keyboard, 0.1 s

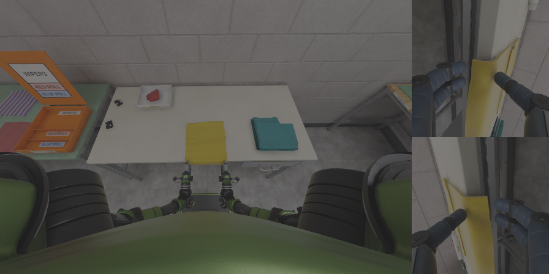R 127 932 276, 0 42 91, 0 91 -42, 36, tips 0 -27 146, 12 26 147, -12 26 146. L -124 931 278, 0 42 91, 0 -91 42, 36, tips 0 27 145, 12 -26 147, -12 -26 147. Base. Head 0 62. Camera 1725, 0 88 47, 100 0 0

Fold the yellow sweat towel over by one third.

R> w3 L> w2
